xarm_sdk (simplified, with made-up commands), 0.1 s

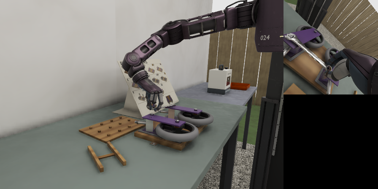R 480 -202 97, -2 3 -100, -52 85 3, 13, tips 12 26 104, 20 51 105, 4 51 105, -9 36 47, -18 35 42. Base. Camera 836 448 307, -41 -89 -21, -91 42 1
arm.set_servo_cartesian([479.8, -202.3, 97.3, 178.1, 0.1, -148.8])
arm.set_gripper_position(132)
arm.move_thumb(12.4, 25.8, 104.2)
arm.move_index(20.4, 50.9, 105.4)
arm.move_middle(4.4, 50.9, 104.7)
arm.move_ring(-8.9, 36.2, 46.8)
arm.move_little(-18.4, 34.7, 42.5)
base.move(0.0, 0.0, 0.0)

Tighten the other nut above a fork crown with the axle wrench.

arm.set_servo_cartesian([482.7, -211.2, 97.2, 178.0, 0.1, -152.3])
arm.set_gripper_position(6)
arm.move_thumb(14.2, 41.1, 99.3)
arm.move_index(18.9, 42.9, 102.8)
arm.move_middle(4.7, 43.9, 101.7)
arm.move_ring(-9.1, 36.5, 46.7)
arm.move_little(-18.1, 34.7, 42.5)
base.move(0.1, 0.1, 0.0)
